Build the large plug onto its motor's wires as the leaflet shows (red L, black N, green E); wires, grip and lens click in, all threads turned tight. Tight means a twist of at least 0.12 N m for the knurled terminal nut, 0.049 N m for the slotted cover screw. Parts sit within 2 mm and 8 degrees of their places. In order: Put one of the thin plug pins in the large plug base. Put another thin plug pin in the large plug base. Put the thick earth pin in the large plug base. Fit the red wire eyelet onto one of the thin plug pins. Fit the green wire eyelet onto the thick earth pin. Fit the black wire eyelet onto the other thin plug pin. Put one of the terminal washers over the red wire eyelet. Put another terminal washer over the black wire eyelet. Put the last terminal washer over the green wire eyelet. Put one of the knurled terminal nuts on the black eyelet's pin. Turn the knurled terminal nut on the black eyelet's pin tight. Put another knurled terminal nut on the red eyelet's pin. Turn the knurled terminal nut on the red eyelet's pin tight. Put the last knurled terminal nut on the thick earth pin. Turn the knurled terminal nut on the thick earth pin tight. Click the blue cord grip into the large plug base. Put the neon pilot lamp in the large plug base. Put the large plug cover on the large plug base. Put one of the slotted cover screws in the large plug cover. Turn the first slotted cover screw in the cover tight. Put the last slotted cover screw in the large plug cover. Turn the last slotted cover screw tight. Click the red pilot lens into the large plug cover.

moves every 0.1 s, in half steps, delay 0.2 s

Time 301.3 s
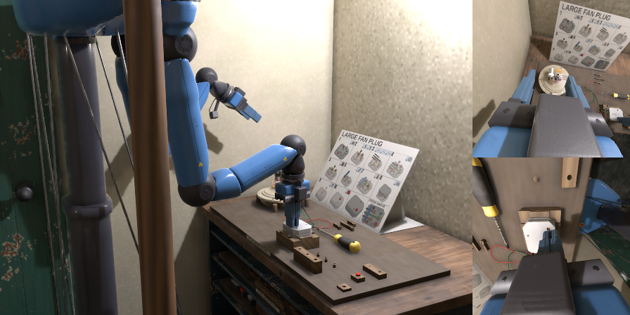C513 R541642621500600500407500463006e475599578 L518577723570564532541500409062e431599676

R500504500500610500500
R500504500500602500500
R500504500500564500500
hold
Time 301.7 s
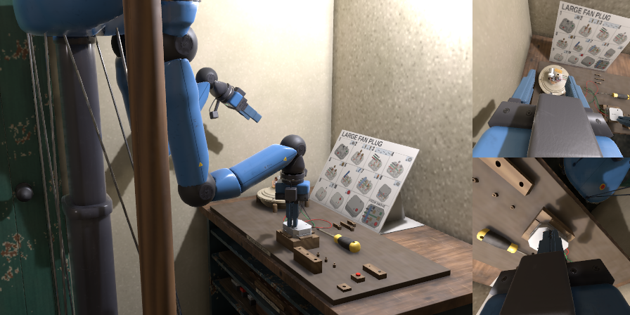C513 R541642621500600500410500544005e475599578 L518577723570564532541500409062e431599676

R500504500500504500500
hold
R500500500
hold
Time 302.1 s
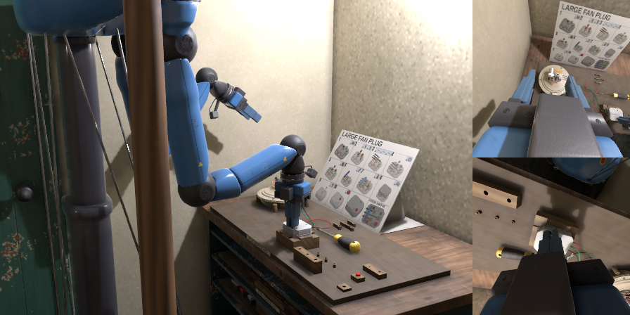C513 R541642621500600500420500560005e475599578 L518577723570564532541500409062e431599676

hold
hold
R500500500500496500510
R500502500500486500505
R500502500500450500500
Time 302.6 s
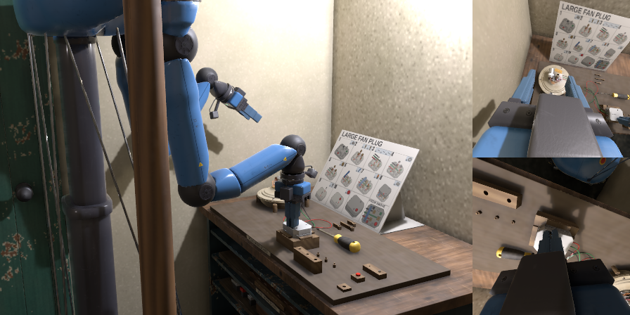C513 R541642621500600500420500559005e475599578 L518577723570564532541500409062e431599676

R500502500500410500500
R500502500500392500500
R500500500500388500500
R500498500500388500500
